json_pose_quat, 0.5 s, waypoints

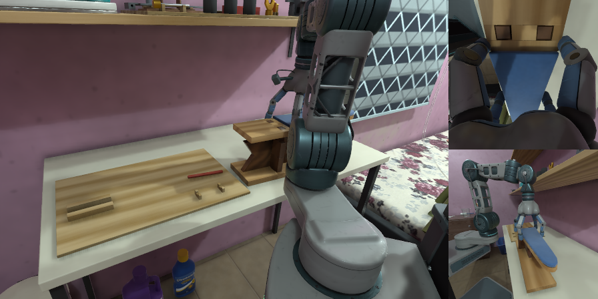R 171 -413 159, 0 0 -100, -5 -100 0, 136, tips 0 -85 158, 89 0 158, 0 70 158, -69 0 158. Base. Camera 173 399 447, 24 -86 -45, -96 -29 3
{"arm": {"position": [0.171, -0.413, 0.159], "rotation": [0.002, 1.000, -0.025, -0.002], "gripper": 0.136, "thumb": [0.000, -0.085, 0.158], "index": [0.089, 0.000, 0.158], "middle": [0.000, 0.070, 0.158], "ring": [-0.069, 0.000, 0.158]}, "base": [0.000, 0.000, 0.000]}

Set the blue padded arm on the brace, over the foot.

{"arm": {"position": [0.171, -0.413, 0.148], "gripper": 0.121, "thumb": [0.000, -0.050, 0.161], "index": [0.031, 0.005, 0.160], "middle": [0.002, 0.015, 0.147], "ring": [-0.015, 0.004, 0.147]}}
